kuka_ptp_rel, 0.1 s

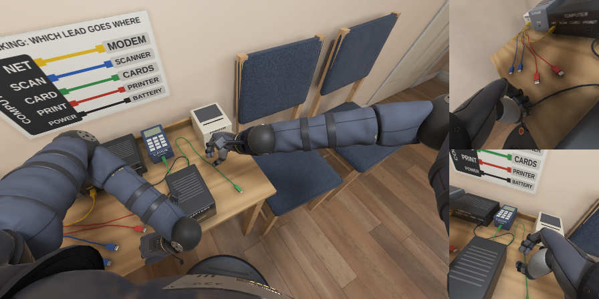R joints 87 20 -115 105 43 -31 90, 451 99 162, -22 35 -91, 84 54 0, 20, tips 15 29 124, 24 64 125, 7 65 126, -10 40 66, -21 39 60. L joints 61 30 -127 127 -123 102 49, 206 226 23, 13 5 -99, 38 -93 0, 0, tips 16 -38 125, 25 -52 126, 6 -49 126, -10 -41 57, -21 -41 52. Torso joints 744. Base. Head 9 54. Camera 122 11 685, 57 9 -81, 15 -99 0

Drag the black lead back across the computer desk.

R: GRIP(20.4)
L: PTP_REL {A1 0.92, A2 0.61, A3 0.90, A4 1.65, A5 1.38, A6 0.96, A7 0.60}
